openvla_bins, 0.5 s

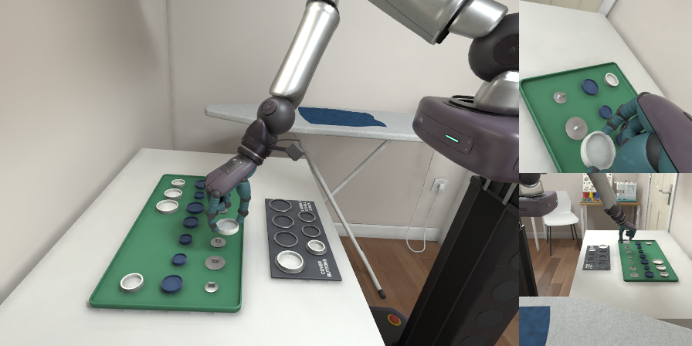R -66 101 599, -6 91 40, -83 17 -52, 26, tips 15 18 125, 15 73 126, 6 45 63, -10 42 56, -22 42 51. Camera 433, 8 -89 -44

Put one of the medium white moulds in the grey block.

202 125 152 123 133 128 30 128 128 128 128 128 128 128 128 128 128 129 127 128 128 128
